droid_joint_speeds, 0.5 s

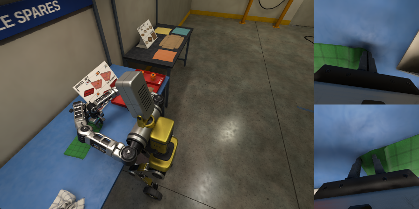R joints 96 9 -98 79 -82 83 -112, 466 15 14, 1 2 -100, -2 100 2, 33. L joints 97 1 -106 45 -76 81 44, 585 31 16, 7 0 -100, 3 -100 1, 2. Torso joints 313. Base. Camera -219 475 1005, 25 -63 -74, -93 -37 0

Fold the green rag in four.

[0.00, -0.04, 0.01, -0.03, 0.00, 0.00, 0.00, 0.78, 0.00, 0.00, 0.00, 0.00, 0.00, 0.00, 0.00, 1.00, 0.000, 0.000, 0.000, 0.000]
